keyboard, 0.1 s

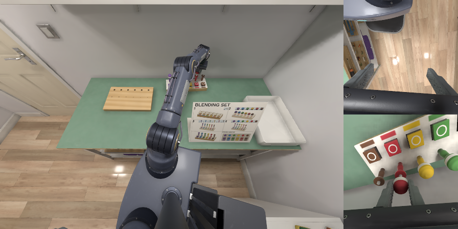R 215 653 787, 6 96 27, -98 0 20, 29. L -351 479 -191, 0 100 0, -26 0 -97, 110. Base. Head -75 60. Camera 1588, 0 87 50, 100 0 0

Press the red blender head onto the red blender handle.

R> f2 x11
